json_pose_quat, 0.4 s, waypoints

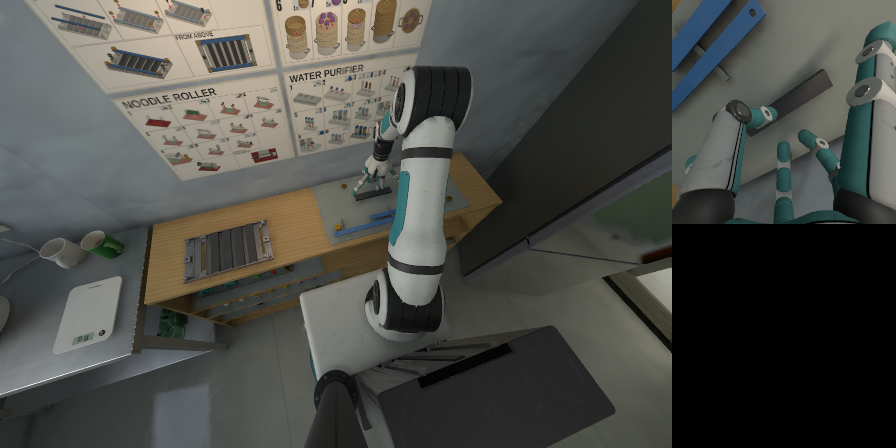R 576 -186 888, 0 0 -100, 100 -1 0, 38, tips 0 -27 147, 111 -36 131, 16 21 146, -16 22 146, -111 -36 131. Base. Camera 7 166 1631, 49 -15 -86, -30 -96 0
{"arm": {"position": [0.576, -0.186, 0.888], "rotation": [0.001, -0.711, -0.703, 0.002], "gripper": 0.038, "thumb": [0.000, -0.027, 0.147], "index": [0.111, -0.036, 0.131], "middle": [0.016, 0.021, 0.146], "ring": [-0.016, 0.022, 0.146], "little": [-0.111, -0.036, 0.131]}, "base": [0.000, 0.000, 0.000]}

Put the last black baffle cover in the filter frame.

{"arm": {"position": [0.577, -0.187, 0.823], "index": [0.114, -0.037, 0.128], "middle": [0.016, 0.022, 0.146], "little": [-0.113, -0.037, 0.129]}}
